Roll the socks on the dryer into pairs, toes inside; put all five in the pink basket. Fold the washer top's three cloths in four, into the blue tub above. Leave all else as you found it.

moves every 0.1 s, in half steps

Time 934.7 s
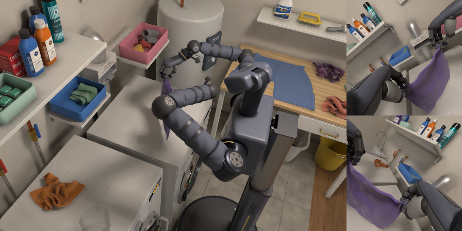C545 R506771588474595482411469465002t516540623i520557625m504556625r488552622l473554609e615751617 L518771537472595515593531479000t515459623i521444626m504445625r487450622l473448609e503710467

L500500498500498500500
hold
hold
hold
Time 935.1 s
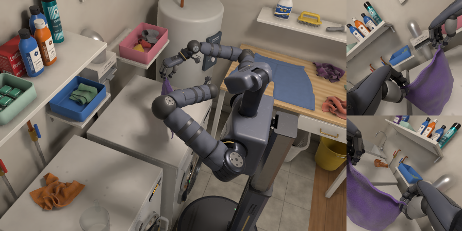C545 R506771588474595482411469465002t516540623i520557625m504556625r488552622l473554609e615751617 L518771537472595515593531479000t515459623i521444626m504445625r487449622l473448609e503711467

hold
hold
hold
hold
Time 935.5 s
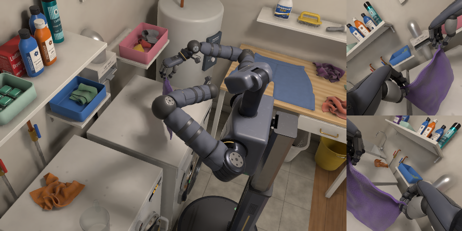C545 R506771588474595482411469465002t516540623i520557625m504556625r488552622l473554609e615751617 L518771537472595515593531479000t515459623i521444626m504445625r487450622l473448609e504711467

hold
hold
hold
hold
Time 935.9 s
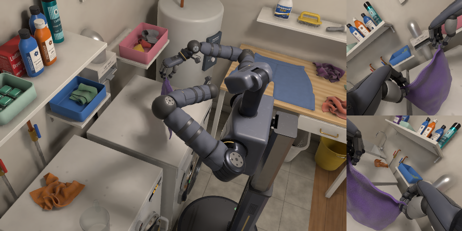C545 R506771588474595482411469465002t516540623i520557625m504556625r488552622l473554609e615751617 L518771537472595515593531479000t515459623i521444626m504445625r487450622l473448609e504711467

hold
hold
hold
hold
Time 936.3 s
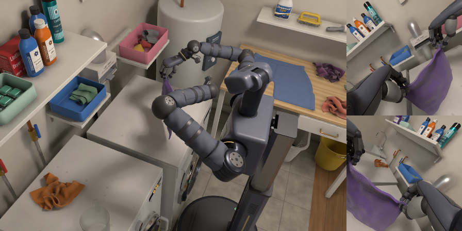C545 R506771588474595482411469465002t516540623i520557625m504556625r488552622l473554609e615751617 L518771537472595515593531479000t515459623i521444626m504445625r487449622l473448609e504711467

hold
hold
hold
hold
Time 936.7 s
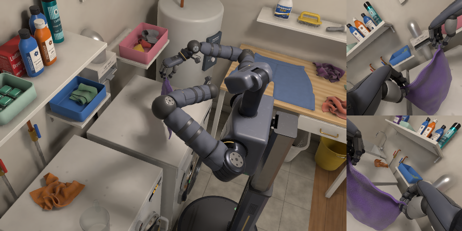C545 R506771588474595482411469465002t516540623i520557625m504556625r488552622l473554609e615751617 L518771537472595515593531479000t515459623i521444626m504445625r487449622l473448609e504711467

hold
hold
hold
hold
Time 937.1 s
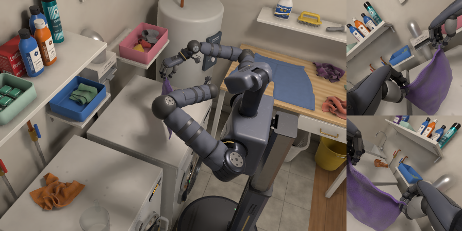C545 R506771588474595482411469465002t516540623i520557625m504556625r488552622l473554609e615751617 L518771537472595515593531479000t515459623i521444626m504445625r487450622l473448609e504711467

hold
hold
hold
hold
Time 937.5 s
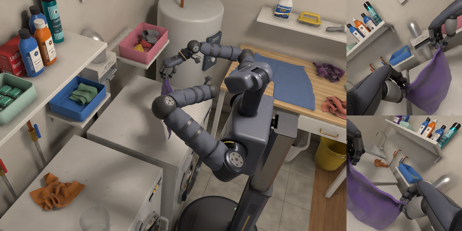C545 R506771588474595482411469465002t516540623i520557625m504556625r488552622l473554609e615751617 L518771537472595515593531479000t515459623i521444626m504445625r487450622l473448609e504711467

hold
hold
hold
hold
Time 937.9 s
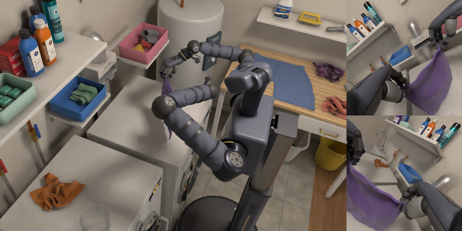C545 R506771588474595482411469465002t516540623i520557625m504556625r488552622l473554609e615751617 L518771537472595515593531479000t515459623i521444626m504445625r487450622l473448609e504711467

hold
hold
hold
hold
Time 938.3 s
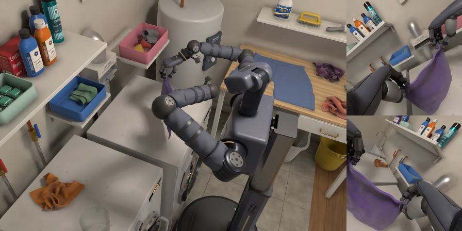C545 R506771588474595482411469465002t516540623i520557625m504556625r488552622l473554609e615751617 L518771537472595515593531479000t515459623i521444626m504445625r487449622l473448609e504711467

hold
hold
hold
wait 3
R500502500 L500502500
